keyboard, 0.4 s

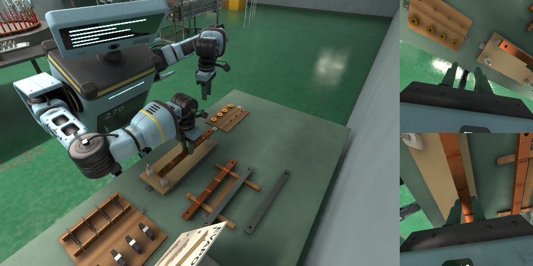R -60 593 598, 0 100 1, 78 1 -62, 24. L 20 490 843, 0 100 0, -40 0 -92, 40. Base. Camera 674, -1 65 76, 100 2 0

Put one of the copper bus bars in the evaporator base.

R> f9 w1 x14
